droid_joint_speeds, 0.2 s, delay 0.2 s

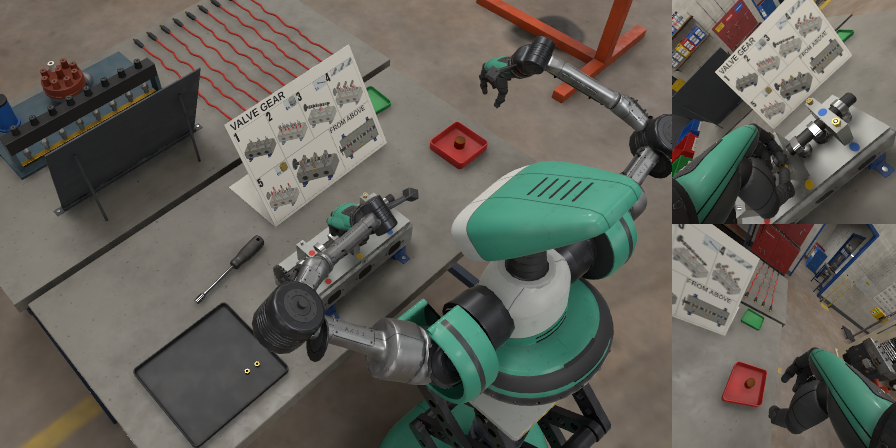R joints 112 87 -77 114 -103 86 -140, 472 -399 251, 0 0 -100, 97 -25 0, 23, tips 15 21 125, 15 73 125, 6 44 74, -10 40 66, -21 39 59. L joints 144 47 -123 135 76 -65 86, 423 96 155, -2 0 -100, -100 7 2, 0, tips 17 -36 106, 19 -56 108, 7 -45 63, -10 -41 57, -21 -41 52. Torso joints 226. Base. Camera -263 698 1404, 47 -38 -80, -65 -76 -2

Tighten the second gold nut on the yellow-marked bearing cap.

[0.00, -0.01, 0.00, 0.00, 0.00, 0.01, 0.01, 0.76, 0.000, 0.000, 0.000, 0.000, 0.000, 0.000, 0.000, 0.000, 0.000, 0.000, 0.000, 0.000, 0.000, 0.000, 0.000, -0.38, 0.32, 0.22, -0.42, 1.28, 0.48, -2.82, 1.00, 0.000, 0.000, 0.000, 0.000, 0.000, 0.000, 0.000, 0.000, 0.000, 0.000, 0.000, 0.000, 0.000, 0.000, 0.000, 0.000, 0.000, 0.000, 0.00]
